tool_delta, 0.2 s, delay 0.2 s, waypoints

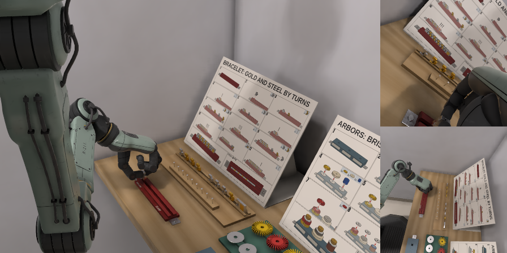R -135 724 1129, 17 98 -8, 92 -12 38, 0, tips 22 46 128, 25 66 130, 8 54 76, -14 51 67. Camera 756, -1 45 89, 100 2 0

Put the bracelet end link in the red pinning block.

R501499508501500500500t501506497i501495497m500500500r500500500
